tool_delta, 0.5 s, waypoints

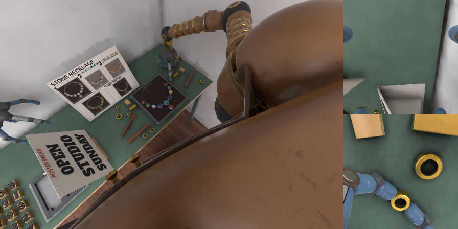R -24 812 778, 0 100 0, -99 0 -12, 25, tips 0 -22 161, 141 0 162, 0 22 161, -141 0 161. L -758 643 238, 15 98 14, -99 13 10, 190, tips 0 105 179, 105 0 179, 0 -105 179, -105 0 179. Base. Camera 811, 0 92 40, 100 0 0

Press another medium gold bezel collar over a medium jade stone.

R500500489500500500484t500507497i489500508m500490495r512500508 L501500500500500500499t500500500i500500501m500500501r500500501 B500500500
